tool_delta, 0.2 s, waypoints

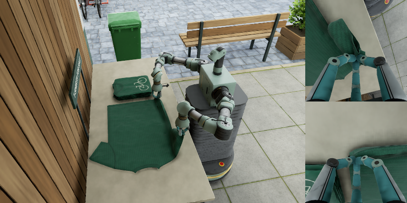R -5 1265 1521, 0 100 0, -38 0 -92, 0, tips 0 -9 144, 4 3 142, -5 5 143. L 154 1195 1045, -2 100 0, 98 2 18, 1, tips 0 9 144, 7 -4 144, -7 -5 143. Base. Camera 2117, -2 65 76, 100 4 0

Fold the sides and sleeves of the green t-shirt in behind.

R497502497500500500520t500521486i477486480m524484479 L500489493500500499519t500480487i475515479m525515478 B500500500
